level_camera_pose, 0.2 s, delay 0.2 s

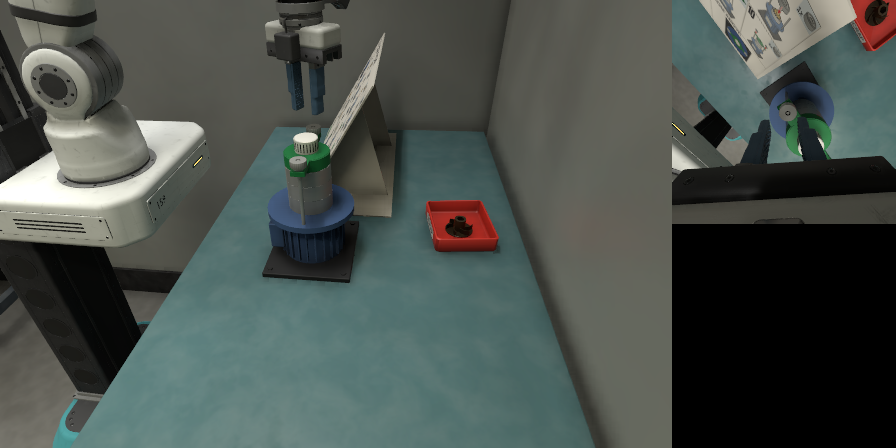R -54 239 684, 0 100 0, 80 0 -60, 31. Base. Camera 491, -2 57 82, 100 3 0
R487560421500600500580500440031 B500500500

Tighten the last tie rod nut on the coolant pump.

R474548421501600500593500463072
